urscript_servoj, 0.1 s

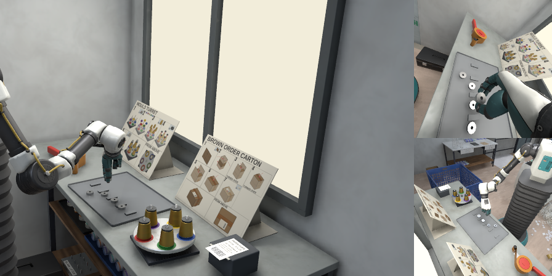R joints 5 29 107 51 -79 -34, 440 -287 119, -1 0 -100, 72 70 0, 22, tips 15 27 124, 23 64 125, 6 64 125, -10 41 57, -22 41 52. Torso joints 438. Base. Camera -765 -1371 827, 83 45 -31, 50 -87 7
servoj([0.0831, 0.5002, 1.8593, 0.8979, -1.3734, -0.6018])
rq_move(197)
set_thumb([0.015, 0.027, 0.124])
set_index([0.023, 0.064, 0.125])
set_middle([0.006, 0.064, 0.125])
set_ring([-0.010, 0.041, 0.057])
set_little([-0.022, 0.041, 0.052])
set_torso([0.438])
set_base([0.000, 0.000, 0.0000])

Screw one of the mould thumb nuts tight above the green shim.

servoj([0.0979, 0.6468, 1.8404, 0.9441, -1.2925, -0.4233])
rq_move(237)
set_thumb([0.016, 0.041, 0.120])
set_index([0.022, 0.057, 0.123])
set_middle([0.006, 0.057, 0.122])
set_little([-0.021, 0.041, 0.052])
set_base([0.000, 0.000, -0.0001])
